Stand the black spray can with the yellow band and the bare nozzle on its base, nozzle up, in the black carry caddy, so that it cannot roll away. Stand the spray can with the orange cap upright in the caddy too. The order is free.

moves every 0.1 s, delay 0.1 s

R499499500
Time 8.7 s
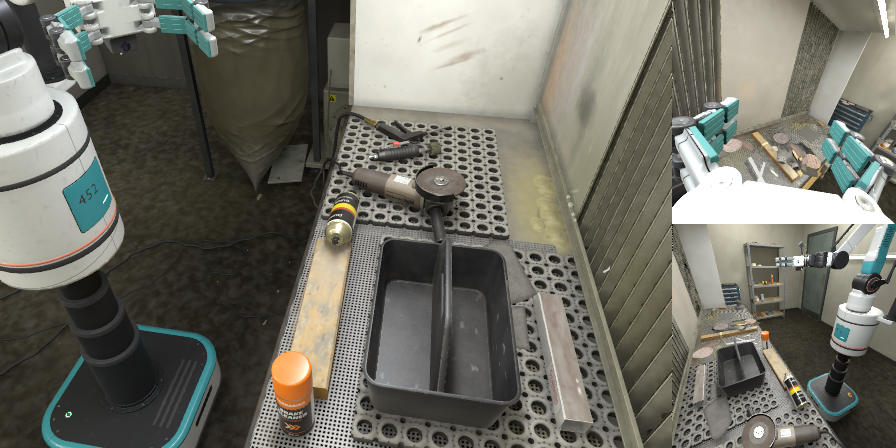C542 R452550368557507418418500443120e338472460

R498502500e501503500
R498509500e501510500
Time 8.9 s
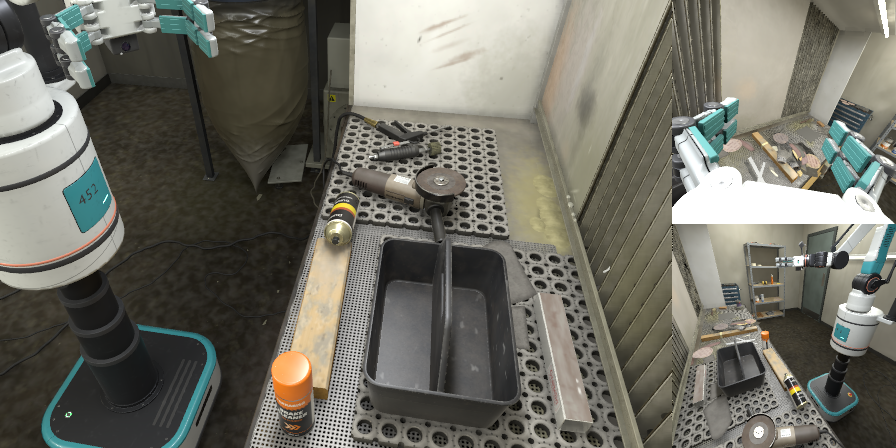C542 R452551368557507418418500443120e339473460

R499516500e501517500
R499519500e501520499
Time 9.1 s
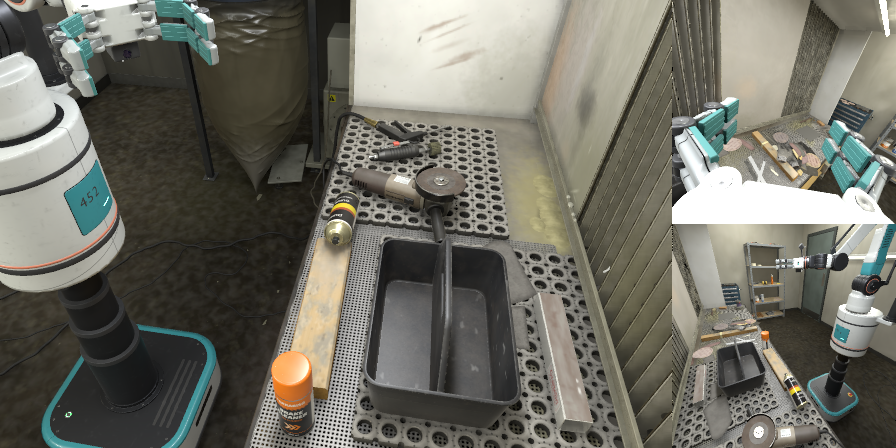C542 R452554368557507418418500443120e339476460

R499517500e499520501
R498511500e498515501
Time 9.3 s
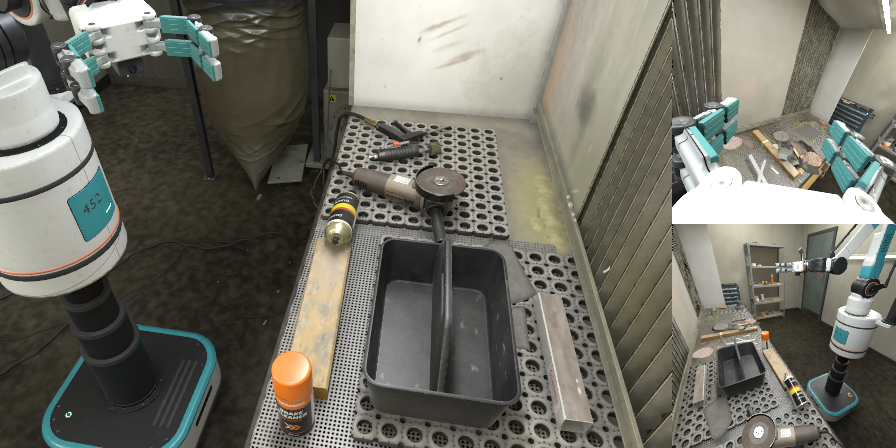C542 R452559367557507418418500443120e339481460

hold
hold
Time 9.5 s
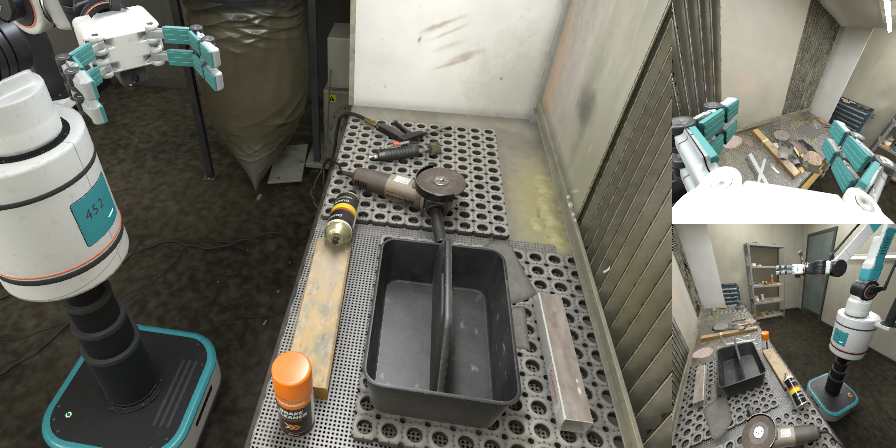C542 R452560367557507418418500443120e338483460

hold
hold
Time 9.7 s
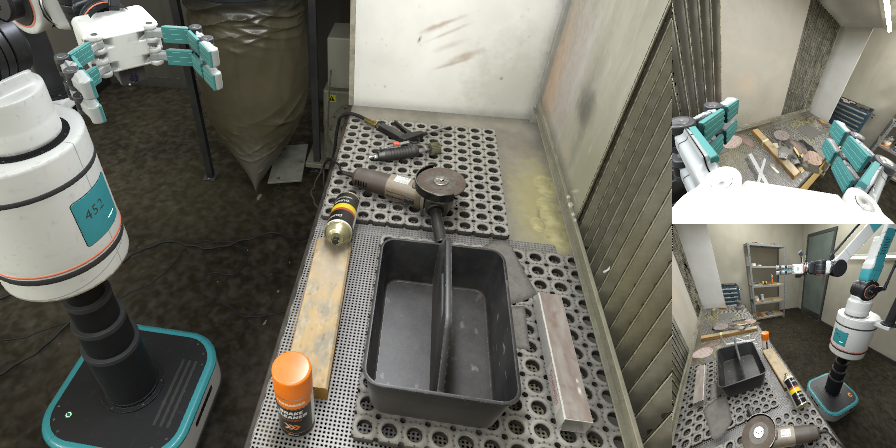C542 R452560367557507418418500443120e338482460

hold
R499507499504503497500
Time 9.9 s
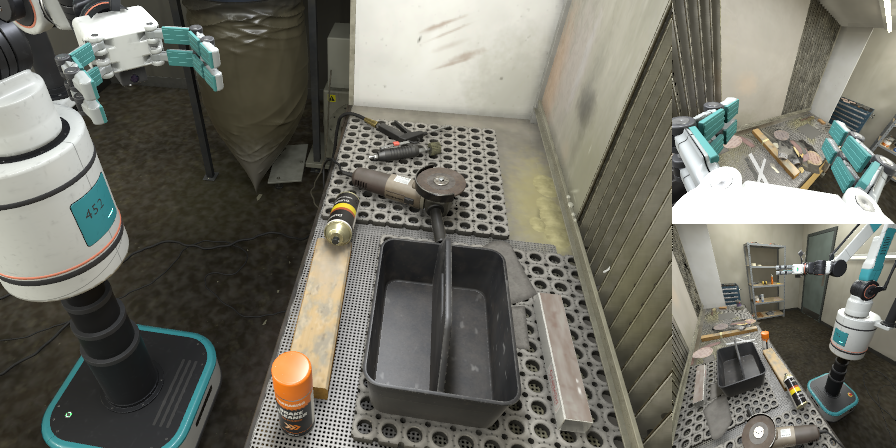C542 R452560367557507418418500443120e338482460

R500515498509506494500
R502520497511508493500
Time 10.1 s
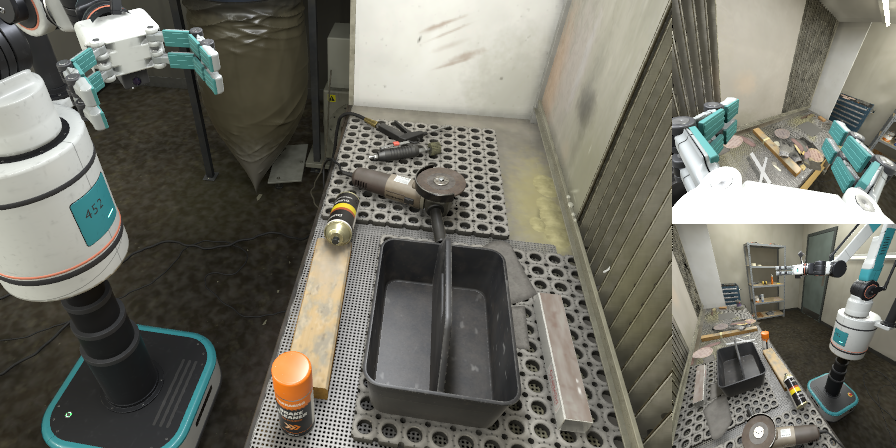C542 R452564367552511415415509449120e342482458

R502522497512509492500
R501523497513510491500
